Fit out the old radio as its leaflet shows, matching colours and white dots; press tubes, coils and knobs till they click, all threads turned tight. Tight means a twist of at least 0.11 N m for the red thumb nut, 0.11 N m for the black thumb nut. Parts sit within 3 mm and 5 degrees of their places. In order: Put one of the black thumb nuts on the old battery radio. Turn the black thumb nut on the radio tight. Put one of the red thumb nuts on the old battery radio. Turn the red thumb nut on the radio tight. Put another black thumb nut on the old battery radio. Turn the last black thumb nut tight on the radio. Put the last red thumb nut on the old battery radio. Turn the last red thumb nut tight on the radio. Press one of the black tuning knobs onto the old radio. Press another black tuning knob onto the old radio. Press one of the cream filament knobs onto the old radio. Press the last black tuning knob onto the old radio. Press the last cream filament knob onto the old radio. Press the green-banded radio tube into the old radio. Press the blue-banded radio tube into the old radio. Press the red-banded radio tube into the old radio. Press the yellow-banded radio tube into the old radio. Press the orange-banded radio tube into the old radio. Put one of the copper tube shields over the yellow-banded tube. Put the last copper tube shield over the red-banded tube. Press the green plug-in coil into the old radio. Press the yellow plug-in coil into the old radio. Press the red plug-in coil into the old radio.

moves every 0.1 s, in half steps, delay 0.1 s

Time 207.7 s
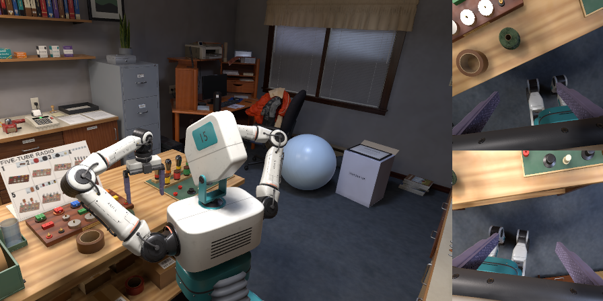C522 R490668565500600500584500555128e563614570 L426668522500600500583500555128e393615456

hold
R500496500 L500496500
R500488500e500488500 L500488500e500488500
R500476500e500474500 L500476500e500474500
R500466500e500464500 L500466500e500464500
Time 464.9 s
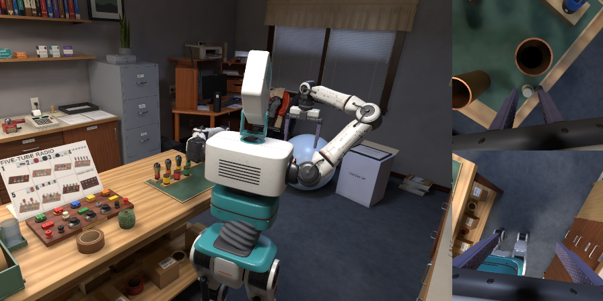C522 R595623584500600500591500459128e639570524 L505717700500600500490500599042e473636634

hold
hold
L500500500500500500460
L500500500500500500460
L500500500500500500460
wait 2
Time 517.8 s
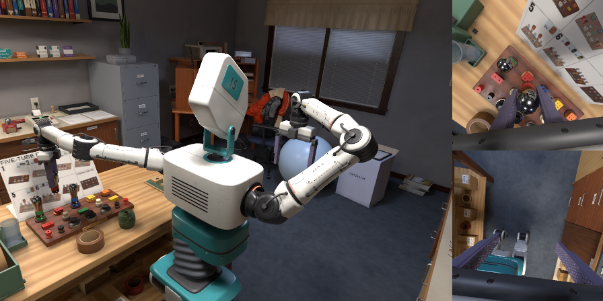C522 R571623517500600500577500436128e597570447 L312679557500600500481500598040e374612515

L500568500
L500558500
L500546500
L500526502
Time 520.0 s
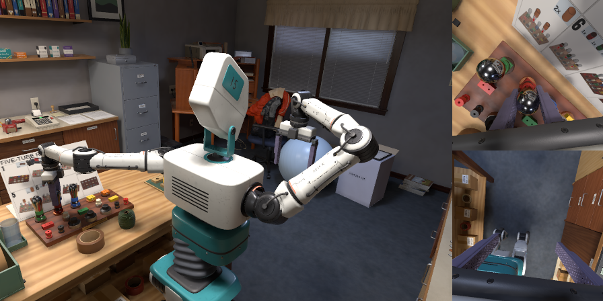C522 R572623516500600500577500436128e597570447 L312701557499600500481500598040e373625514

L500532500
L502530500
L502522500
L502514500
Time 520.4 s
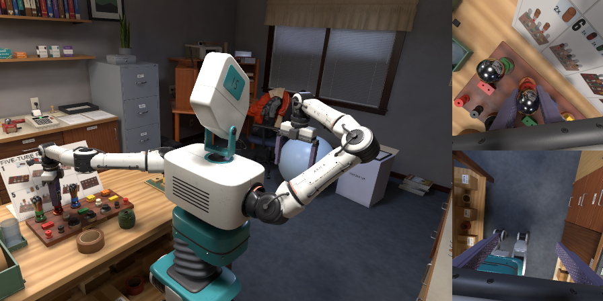C522 R572624516499600500577501436128e597570447 L312701557499600500481500598040e373625514

L502512500
L502510500
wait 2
L502502500
L502496500
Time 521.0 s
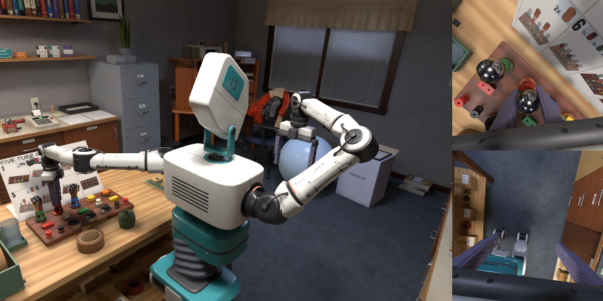C522 R572623516500600500577500436128e597570447 L312701557499600500481500598040e373625514

L502494500
hold
hold
L502494500500500498517
hold
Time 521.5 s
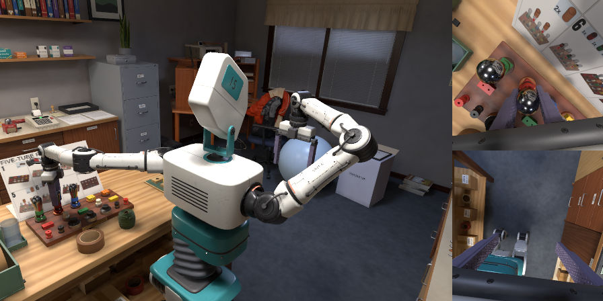C522 R571623517500600500577500436128e597570447 L312701557500600500481500598040e373624513

hold
hold
hold
hold
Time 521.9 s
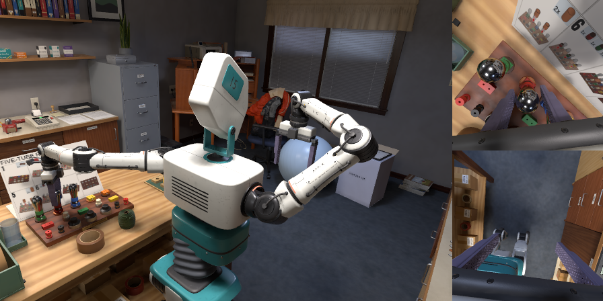C522 R572623516500600500577500436128e597570447 L312700557500600500481500598057e373624514

L498486500
L500460498
L500434498
L500420500
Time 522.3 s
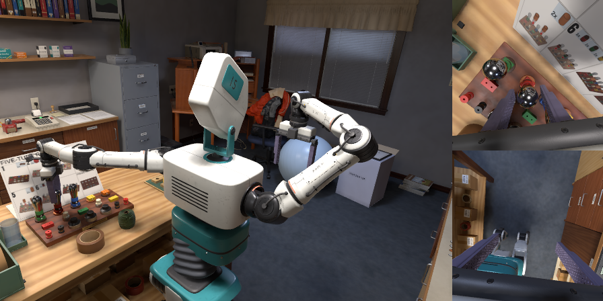C522 R572623517500600500577500436128e597570447 L312694557500600500481500598057e373622514

L505414508
L510414519
L520428540e504468520
L532450567e501478532
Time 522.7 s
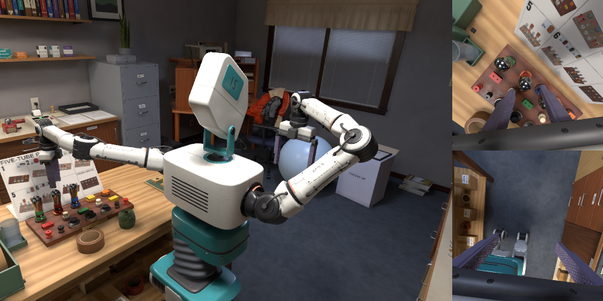C522 R572623516500600500577500436128e597570447 L313675560500600500480500598057e374612515

L540476587e502484540
L545498596e500496546
L545510598e501502550
L547512598e501504556
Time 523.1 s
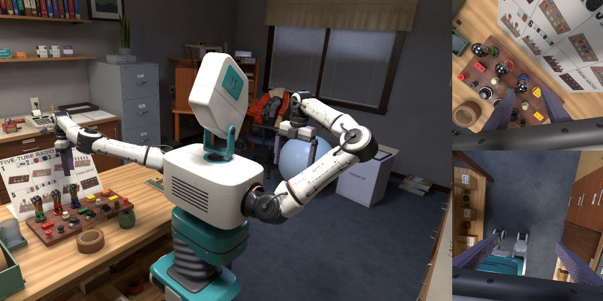C522 R572623517500600500577500436128e597570447 L322671579500600500481500598057e374609523

L549512598e503508558
L551514596
L555514593
L560512589
